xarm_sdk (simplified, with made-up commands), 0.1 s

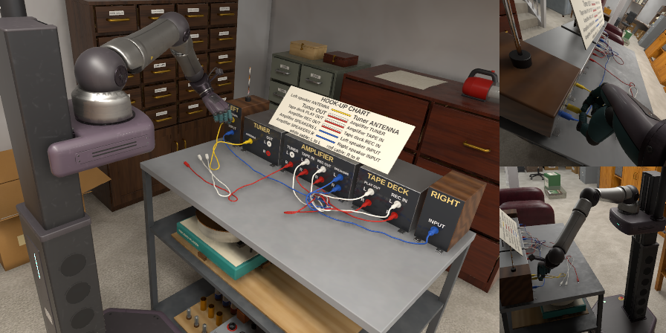R 659 235 96, 28 0 -96, 0 -100 0, 0, tips 17 39 106, 19 53 108, 7 45 63, -10 42 56, -22 42 51. Base. Camera -348 -902 697, 64 62 -46, 72 -69 6
arm.set_servo_cartesian([659.4, 234.8, 96.0, 179.9, -16.3, -0.2])
arm.set_gripper_position(0)
arm.move_thumb(17.0, 39.3, 106.3)
arm.move_index(18.9, 52.6, 108.3)
arm.move_middle(6.5, 44.7, 63.1)
arm.move_ring(-10.4, 42.5, 55.9)
arm.move_little(-22.1, 41.8, 50.6)
base.move(0.0, 0.0, 0.0)

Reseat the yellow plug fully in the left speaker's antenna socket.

arm.set_servo_cartesian([666.3, 234.8, 99.2, 179.9, -16.6, -0.2])
arm.set_gripper_position(4)
arm.move_thumb(22.3, 66.0, 83.9)
arm.move_index(26.1, 26.2, 84.7)
arm.move_middle(6.5, 44.7, 63.0)
arm.move_ring(-10.6, 42.7, 55.8)
arm.move_little(-21.8, 41.8, 50.4)
base.move(-0.2, 0.0, 0.0)
